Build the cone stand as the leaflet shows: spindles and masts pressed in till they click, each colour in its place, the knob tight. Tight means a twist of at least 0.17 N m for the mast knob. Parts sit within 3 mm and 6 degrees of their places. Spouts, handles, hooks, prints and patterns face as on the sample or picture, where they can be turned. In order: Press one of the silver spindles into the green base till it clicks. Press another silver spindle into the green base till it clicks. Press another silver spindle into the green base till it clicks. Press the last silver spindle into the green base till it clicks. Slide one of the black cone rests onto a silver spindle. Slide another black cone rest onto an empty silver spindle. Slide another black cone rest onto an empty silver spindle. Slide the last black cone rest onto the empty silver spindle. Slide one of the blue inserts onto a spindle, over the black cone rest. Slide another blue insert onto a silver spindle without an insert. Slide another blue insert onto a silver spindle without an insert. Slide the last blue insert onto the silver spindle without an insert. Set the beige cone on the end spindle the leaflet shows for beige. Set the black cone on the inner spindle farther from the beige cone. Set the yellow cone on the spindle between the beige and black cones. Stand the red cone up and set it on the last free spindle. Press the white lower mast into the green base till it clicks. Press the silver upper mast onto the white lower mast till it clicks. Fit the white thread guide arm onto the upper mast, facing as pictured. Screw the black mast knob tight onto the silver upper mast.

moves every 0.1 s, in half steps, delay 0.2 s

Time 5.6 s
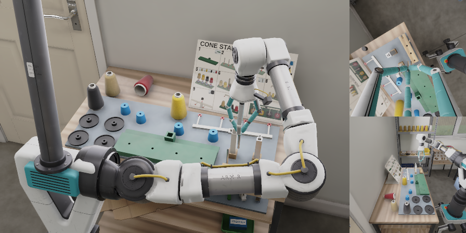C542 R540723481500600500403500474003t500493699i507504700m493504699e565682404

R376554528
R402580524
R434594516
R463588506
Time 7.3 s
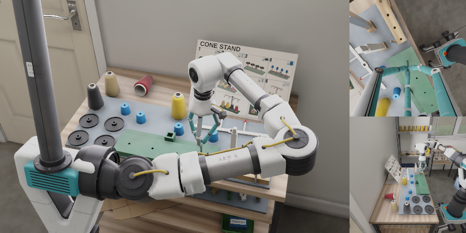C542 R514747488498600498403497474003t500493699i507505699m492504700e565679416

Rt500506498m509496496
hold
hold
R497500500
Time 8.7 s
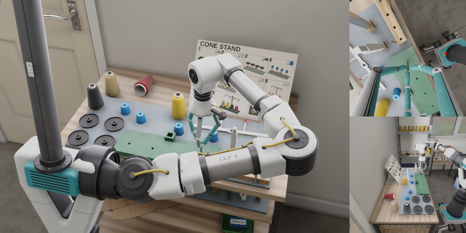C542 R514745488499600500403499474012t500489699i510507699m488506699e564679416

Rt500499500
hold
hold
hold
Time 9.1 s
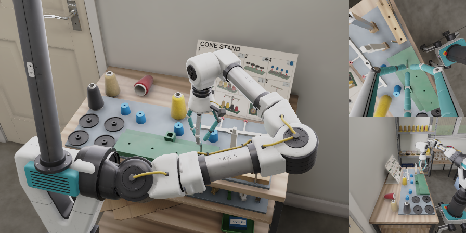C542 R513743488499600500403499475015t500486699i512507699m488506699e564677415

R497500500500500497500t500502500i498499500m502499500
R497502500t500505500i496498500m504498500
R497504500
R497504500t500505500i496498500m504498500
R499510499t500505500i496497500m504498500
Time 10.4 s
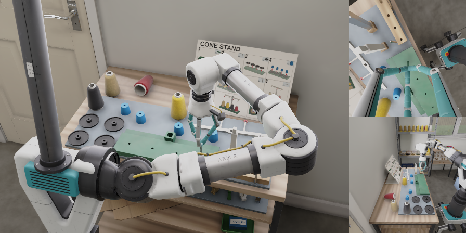C542 R514747488500600501403501474000t500498697i504503698m495503698e564679415

Rt500523490i466479480m535480480
Rt500518493i472483485m529483485
Rt500513495i478486489m522487489
R501514499t500507498i489493495m512493495
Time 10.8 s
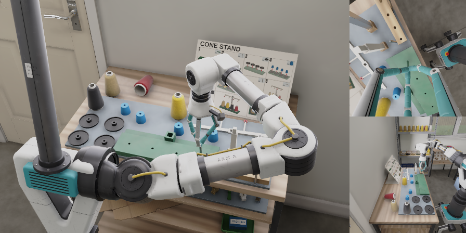C542 R514747488500600501403500474000t500500696i504503698m495503699e564679415

R501504499t500501500i499500500m501500500
R501496499t500500499i501500500m500501500
R500488497t500499499i501501500m499501500
R500478497t500499499i502501500m499500500
R504466496t500498500i502501500m498501500
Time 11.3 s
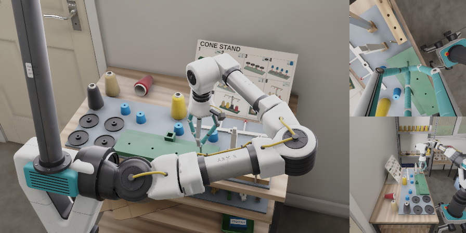C542 R514747488500600500403500474000t500498696i506505699m493505699e564679415

R524460490t500489502i508504501m493504501
R555462482t500486503i509504501m491505501
R585474475t500488502
R602490472t500493501i504502500
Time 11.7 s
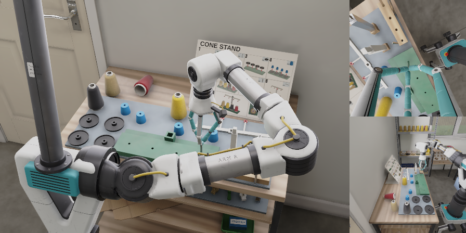C542 R516742488501600500403501474011t500491697i511507699m489507699e565679413

R595506473t500497501
R574518477
R545520486
hold
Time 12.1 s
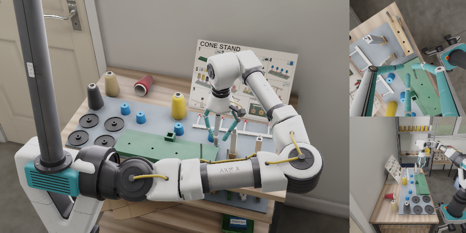C542 R532741484500600500403500474026t500481699i517510699m484510700e566686402

hold
R499500499
hold
R497498497
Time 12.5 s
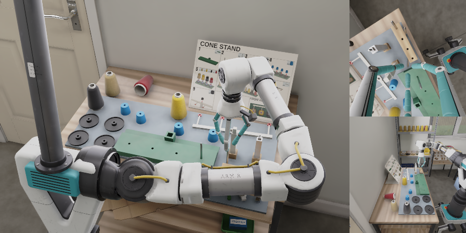C542 R536743482500600500403500474026t500481699i517510699m483510700e565687400

R497500497t500503500i498499500m503498500
R499514499t500505500i496497500m505497500
R499530499t500505500
R499544499t500505500i496497500m505497500
R497546500t500505500i496498500m505497500
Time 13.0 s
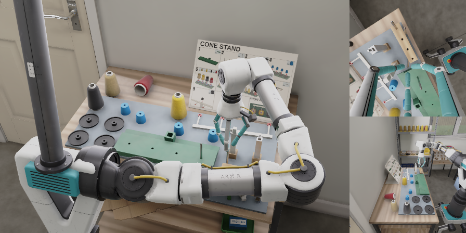C542 R536745482501600500403501474017t500485699i514508699m488507700e565688400

R496532499t500505500i496498500m505497500e501506490
Rt500505500i496498500m505497500e500502494
Rt500505500i496498500m505497500
R499500499t500501499i498499499m502498499
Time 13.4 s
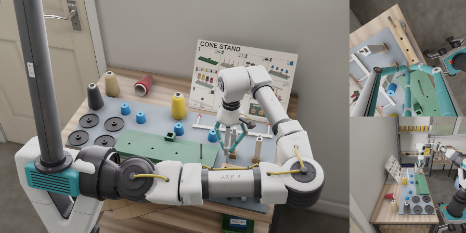C542 R536751482501600500403501474006t500491700i509505700m493504700e566689399

Rt500505498i493496497m507496496
R499500499t500506497i491495496m509494495
Rm509495496
R497496497
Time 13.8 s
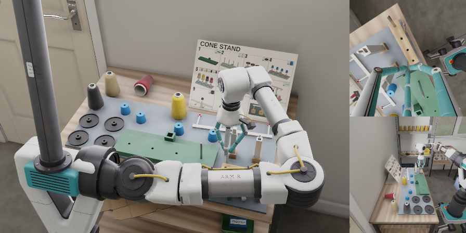C542 R536751482501600500403501475003t500492699i509505699m494503699e565689399

R497482500m508496497
R497462500
R497428500
R494398500
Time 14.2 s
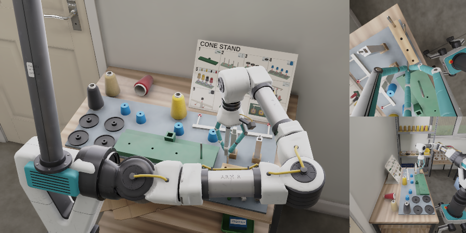C542 R536750482500600500403500474003t500492699i509505699m494503699e565688399

R482378501e496460524
R463374508
R429394517
R400420527
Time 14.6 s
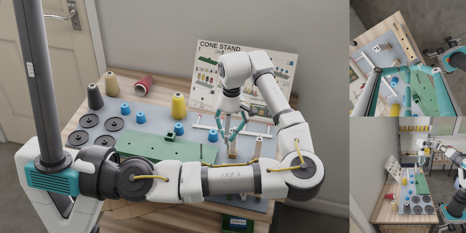C542 R534733483500600501403501475003t500493699i509505699m494503699e565683403

R376450534e484434583
R363468538e479432589
R359484537
R360498535
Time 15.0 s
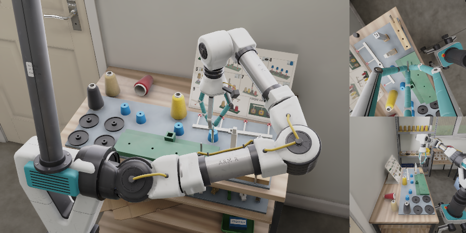C542 R517723488501600500403501474003t500493699i509505699m494503699e563672416

R373528534
R392558528
R428588518e490510552
R460604508e500524528
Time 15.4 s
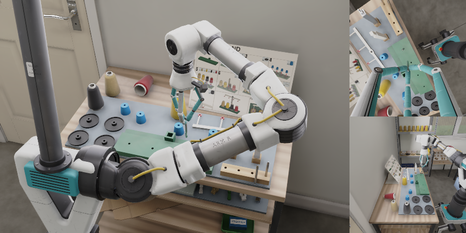C542 R497726494501600500403501474003t500493699i509505699m494503699e558664432

R484596501
R494574497
R497544497i491494496
hold
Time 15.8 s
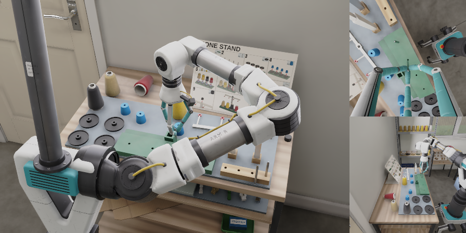C542 R492741495501600500403501475003t500493699i509505699m494503699e558667436

hold
hold
hold
R499502501496500499500
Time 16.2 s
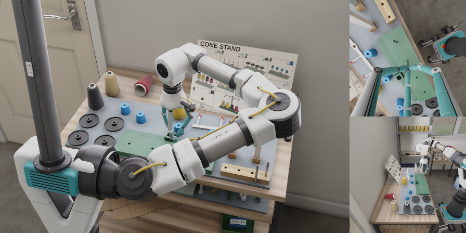C542 R492744495501600500403501475003t500492699i509505699m494503699e558668436

R497506503493500496500
R496512504492500494500
R496516504492500494500
R497520500
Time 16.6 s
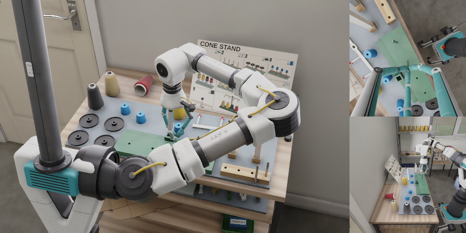C542 R492745495502600497403501474003t500492699i509505699m494503699e557668439

R499522499
R499520499
hold
hold
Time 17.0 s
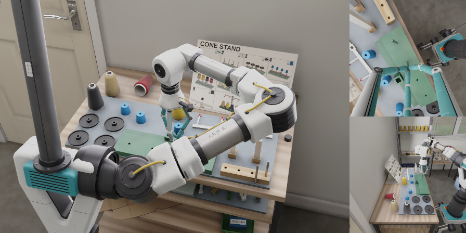C542 R492747495503600495403502474003t500493698i509505698m495503699e556668441

Ri492496498
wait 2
R501504499
R501492499
R500482497
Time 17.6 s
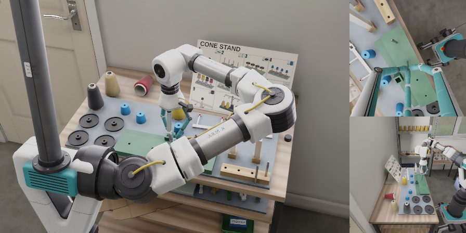C542 R492747495503600495403502474003t500493698i509505698m495503698e556668441

R500476497
R497478497
hold
hold
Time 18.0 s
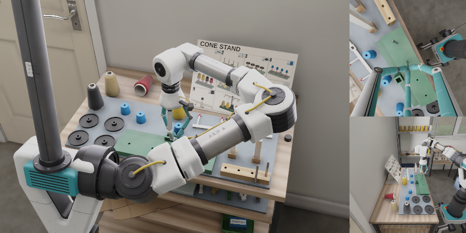C542 R492745495503600495403502474003t500492699i509505699m495503699e556668441

hold
hold
R497506500497500500500
R497516503493500499500
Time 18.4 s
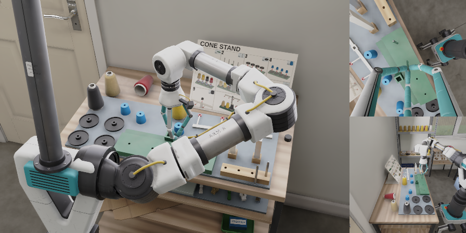C542 R492744495503600495403502474003t500492699i509505699m495503699e556667441

R496522504
R496524504494500497500e497504514
R496524501e496504510
R496526499
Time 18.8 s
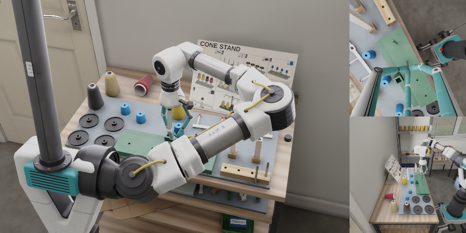C542 R492746496504600492403502474003t500493699i509505699m495503699e555668443

R499526499
hold
hold
hold
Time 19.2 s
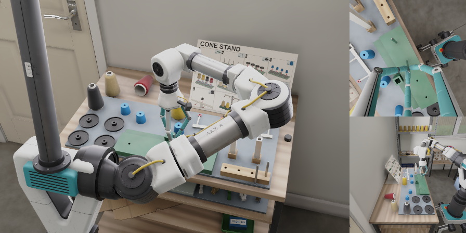C542 R491748496505599491403502474002t500494698i509506699m496503698e555668444

R503504497
R503494497
R500484497
R500478497
R497478497
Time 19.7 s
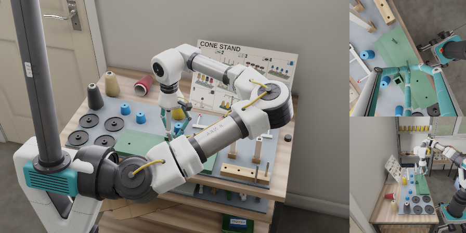C542 R492748496504599491403502474003t500493698i509506699m496503698e555668444

R497484497500500500500
hold
hold
hold
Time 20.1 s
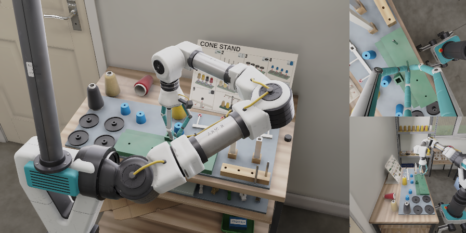C542 R492745496504599491403502474003t500493698i509506699m495503699e555667444

hold
R499504499500500503500
R501510499501500504500
R501514499
R501516499
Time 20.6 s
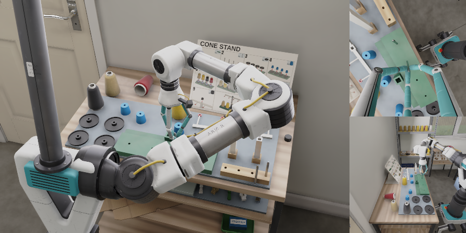C542 R492746496504599491403501474003t500493698i509506699m495503699e555668443

R499518499
R497520500
hold
R499516499
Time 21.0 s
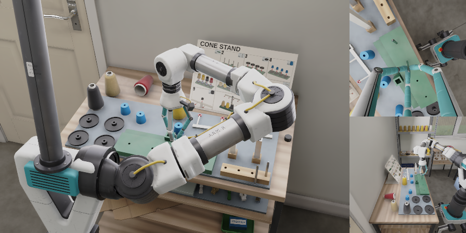C542 R492748496502600491403500474003t500493698i509506699m496503698e556669443

hold
hold
hold
R500502497
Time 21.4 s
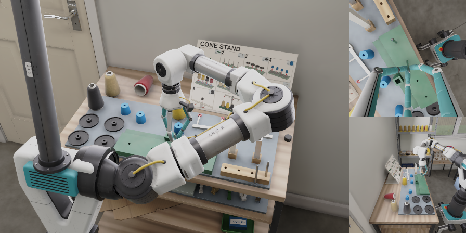C542 R492748496502600492403500474002t500493698i509506699m496503698e556669443

R500492497
R500482497
R499476499
R497476497500500500500i492494497m504498499
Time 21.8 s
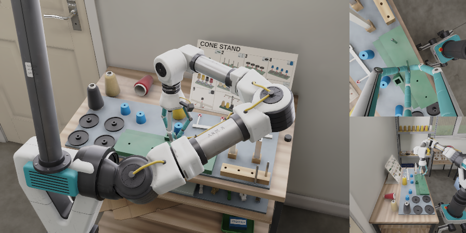C542 R492748496502600491403500474002t500493698i509506699m496502698e556669443

Rt500504499i494495498m503499499
hold
R497496500
Ri493494497
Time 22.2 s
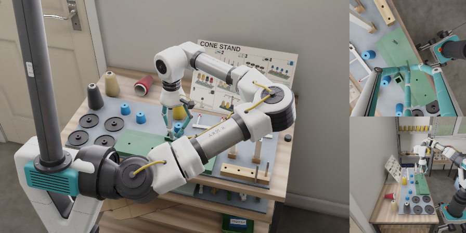C542 R492745496502600491403500474003t500493699i510506700m496503699e556668442

hold
R497500500500500503500
R499504499503500508500m505498498
R499508499506500511500
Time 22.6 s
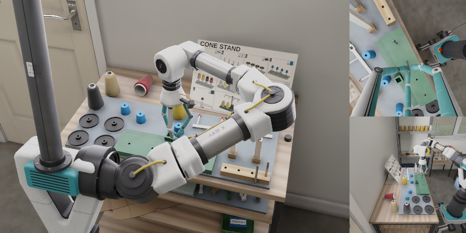C542 R492745496502600491403500474003t500493699i510506700m496503699e556668442

R499514499507500513500t500505498i492494497
R499518499e516518476
R497524500503500506500e510514484
R499522499i491494496
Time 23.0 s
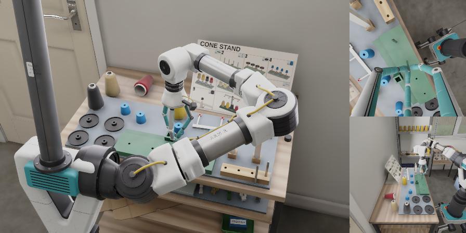C542 R492747496496600494403495474003t500493699i510506700m496503699e558671438

Rm505497498
R500514497t500505499i491493496m506497498
R500512497500500500500
R500512497
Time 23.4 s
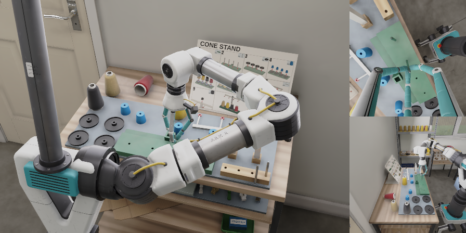C542 R491749496494600495404493474002t500494698i509506699m497503698e558672438

hold
R500510497
R500502497
R500492497
R500482497
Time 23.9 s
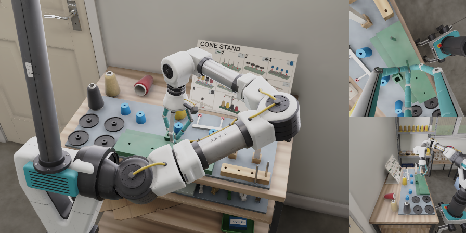C542 R491749496494600495404493474002t500494698i510507699m497503698e558672437

R500476497
R497478497
hold
R496492499
